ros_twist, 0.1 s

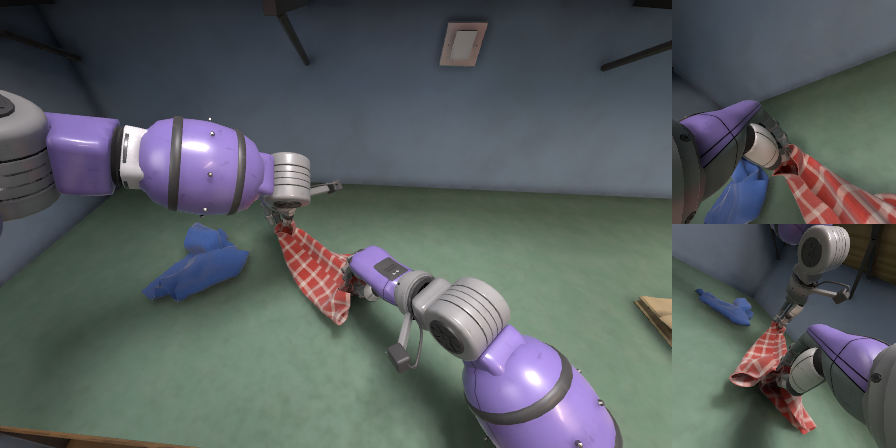R 470 18 81, 31 28 -91, 66 62 42, 0, tips 16 42 122, 21 57 125, 4 57 124, -13 54 122. L 612 189 95, 8 7 -99, -82 -56 -11, 0, tips 16 -45 122, 20 -58 125, 4 -59 125, -13 -54 121. Base. Head 8 42. Camera 177 11 495, 74 10 -67, 14 -99 0

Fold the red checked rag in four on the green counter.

right_twist: {linear: {x: 0.004, y: -0.021, z: 0.059}, angular: {x: -0.10, y: -0.05, z: 0.05}}
right_gripper: {position: 0.000}
right_thumb: {thumb_x: 0.000, thumb_y: 0.000, thumb_z: 0.000}
right_index: {index_x: -0.003, index_y: -0.010, index_z: 0.001}
right_middle: {middle_x: 0.000, middle_y: 0.000, middle_z: 0.000}
right_ring: {ring_x: 0.000, ring_y: 0.000, ring_z: 0.000}
left_twist: {linear: {x: -0.028, y: -0.006, z: 0.050}, angular: {x: 0.01, y: -0.07, z: -0.37}}
left_gripper: {position: 0.000}
left_thumb: {thumb_x: 0.000, thumb_y: 0.000, thumb_z: 0.000}
left_index: {index_x: 0.000, index_y: 0.000, index_z: 0.000}
left_middle: {middle_x: 0.000, middle_y: 0.000, middle_z: 0.000}
left_ring: {ring_x: 0.000, ring_y: 0.000, ring_z: 0.000}
cmd_vel: {linear: {x: 0.000, y: 0.000}, angular: {z: 0.00}}
head: {pan: 0.00, tilt: 0.00}
